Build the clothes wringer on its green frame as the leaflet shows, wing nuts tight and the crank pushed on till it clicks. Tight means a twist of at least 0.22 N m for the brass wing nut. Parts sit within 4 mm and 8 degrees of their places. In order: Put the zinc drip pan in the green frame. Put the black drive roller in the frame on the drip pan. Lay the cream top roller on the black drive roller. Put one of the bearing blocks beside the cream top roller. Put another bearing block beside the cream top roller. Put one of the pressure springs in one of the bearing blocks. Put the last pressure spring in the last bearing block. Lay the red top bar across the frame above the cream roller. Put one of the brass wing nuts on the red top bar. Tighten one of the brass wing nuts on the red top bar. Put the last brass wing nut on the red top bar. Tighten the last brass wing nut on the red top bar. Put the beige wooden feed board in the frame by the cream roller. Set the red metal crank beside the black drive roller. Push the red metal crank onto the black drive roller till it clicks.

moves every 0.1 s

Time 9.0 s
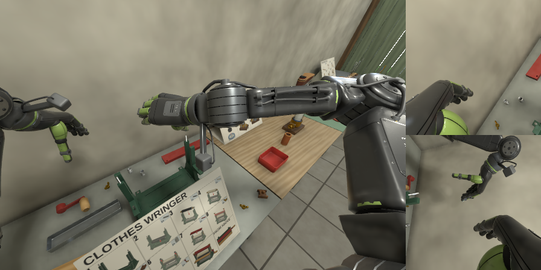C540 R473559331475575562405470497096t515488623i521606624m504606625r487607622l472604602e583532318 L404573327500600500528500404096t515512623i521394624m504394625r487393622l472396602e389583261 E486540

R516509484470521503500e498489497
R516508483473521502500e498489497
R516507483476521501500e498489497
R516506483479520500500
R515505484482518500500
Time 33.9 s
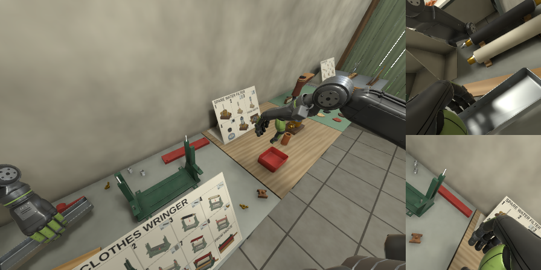C540 R555581351499600501435498576035t515522624i521572625m504572625r487573622l472575609e626550282 L371636289491599505416490554050t516485624i520420625m504420625r487420621l473424609e373574233 E486540

L515462508500481500500
L516465510500480500500
L516467510501480500500
L516468510501481500500
L516469510500481500500t500471493i500517497
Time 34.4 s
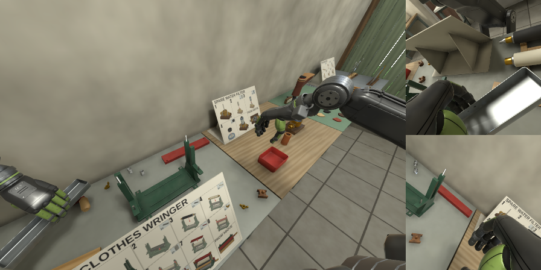C540 R555581351499600501435498576035t515522624i521572625m504572625r487573622l472575609e626550282 L379618295489599502403489520050t516485624i520420625m504420625r487420621l473424609e372568230 E486540

L517471511500481500500
L517473512501481500500
L517473512501481500500
L517474512500481500500
L517475513500481500500
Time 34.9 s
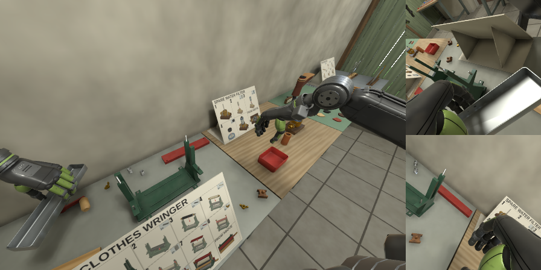C540 R555581351499600501435498576035t515522624i521572625m504572625r487573622l472575609e626550282 L387605301489599499401489488050t516485624i520420625m504420625r487420621l473424609e371566230 E486540

L517476513501481500500
L517477513501481500500t499471493l499500500
L517478514501480500500e500492505
L518478514501480500500
L518479514500481500500
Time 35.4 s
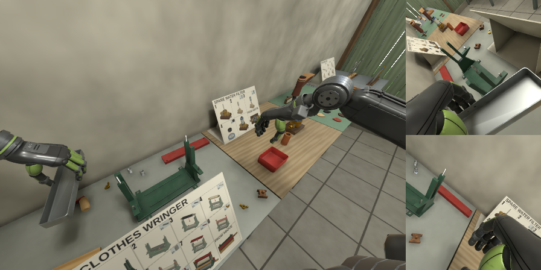C540 R555581351499600501435498576035t515522624i521572625m504572625r487573622l472575609e626550282 L397592310490599496414489450050t515485624i520420625m504420625r487420621l472424609e371562232 E486540

L518480515500481500500
L518480515501481500500
L518481515501481500500
L519482515501481500500
L519483516501480500500
